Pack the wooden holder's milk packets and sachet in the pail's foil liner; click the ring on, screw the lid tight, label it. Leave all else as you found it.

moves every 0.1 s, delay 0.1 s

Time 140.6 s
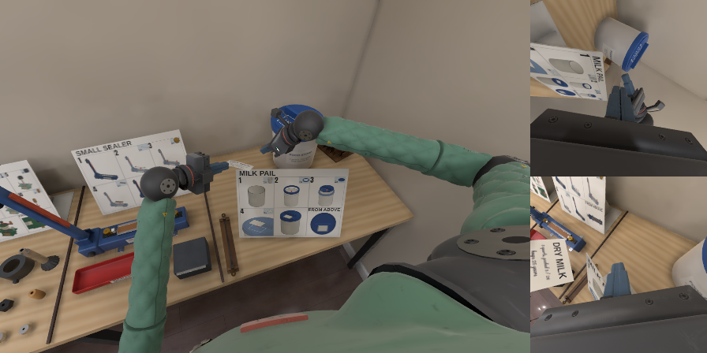C550 R497641400439573530544501590000e647605335 L468632374565540565509411545000e418683237 E480550

R536498539500511500500 L526498546502510499500
R536498538500511500500 L526499545502510500500
R536498538500511499500 L525500545502510500500
R536498539501511499500 L525501546502510499500
R536498538501511499500 L525502546502510499500e514477551
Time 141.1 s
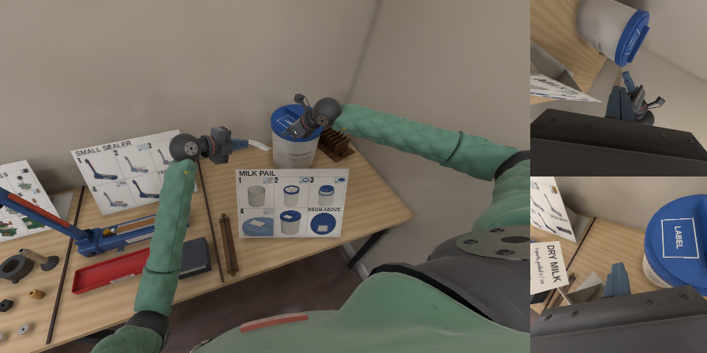C551 R517641422446574541562501579000e653598332 L483632400577538552517410540000e420675264 E480550

R536498538500511499500 L525504545501510500500
R533498534500510499500 L525505545501509500500
R527498528500508500500e498498504 L524505545502509499500
R520497521501507500500 L525506546502510499500
R513497513501505499500 L525508545502510499500
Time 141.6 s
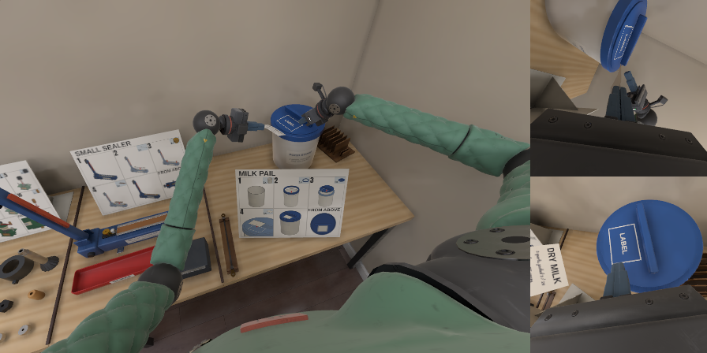C551 R535641442455574550575501566000e655595330 L497634426586536537523409534000e426662289 E480550

R506498505 L525508545502509500500e525457551
L524508544502509500500e528451551
L523507540502508500500
L520507534501507500500e518444547
L514505525501505500500e510448540
